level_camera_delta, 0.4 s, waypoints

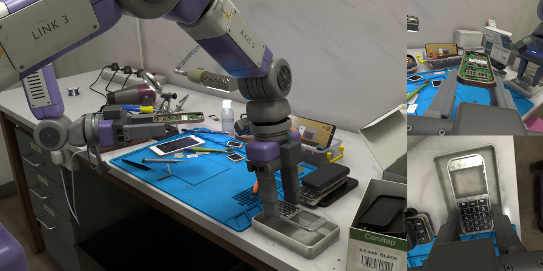R 116 412 682, 12 98 -13, -74 0 -67, 46. L -109 326 877, 100 0 4, 4 0 -100, 47. Camera 463, -2 37 93, 100 5 0

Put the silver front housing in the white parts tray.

R501514500500500500490 L500500500500500500490
